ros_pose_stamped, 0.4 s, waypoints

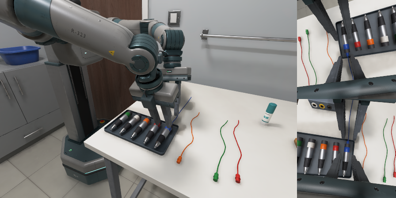R 696 -353 72, 14 36 -92, 99 -14 9, 32. L 706 -273 69, 14 -28 -95, -97 14 -19, 27. Camera 796 -748 377, -32 82 -47, 93 37 1
right_pose: {position: {x: 0.6958, y: -0.3531, z: 0.0717}, orientation: {x: -0.735, y: -0.649, z: -0.174, w: 0.090}}
right_gripper: {position: 0.0320}
left_pose: {position: {x: 0.7061, y: -0.2730, z: 0.0693}, orientation: {x: 0.636, y: -0.756, z: 0.153, w: 0.035}}
left_gripper: {position: 0.0267}

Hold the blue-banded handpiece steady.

right_pose: {position: {x: 0.6954, y: -0.3524, z: 0.0693}, orientation: {x: -0.731, y: -0.653, z: -0.178, w: 0.090}}
left_pose: {position: {x: 0.7050, y: -0.2739, z: 0.0674}, orientation: {x: 0.639, y: -0.752, z: 0.155, w: 0.034}}
